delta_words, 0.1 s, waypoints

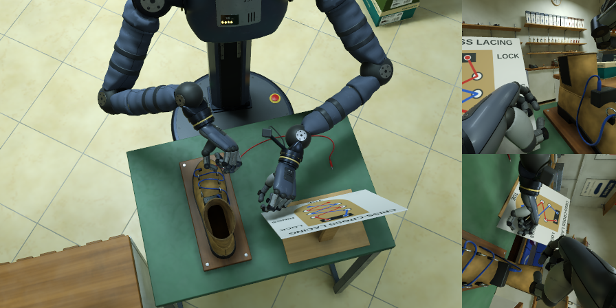R -38 1389 552, -14 59 -80, 98 -3 -19, 6, tips 18 32 107, 18 62 108, 7 43 74, -10 40 66, -21 39 59. L 73 1509 502, -58 64 -51, -17 52 84, 6, tips 18 -32 107, 18 -62 108, 6 -43 74, -10 -40 66, -21 -39 60. Base. Camera 1589, -1 92 40, 100 1 0

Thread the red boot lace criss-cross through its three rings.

R left 5 down 1 away 1 tipaway 4 cw 5 tipright 7i500501500m499500500r500500500l501500500 L right 16 down 4 away 13 tipaway 3 ccw 7 tipleft 1 open 1t500500499i500499500m500500500r500500500l500500500 B500500500
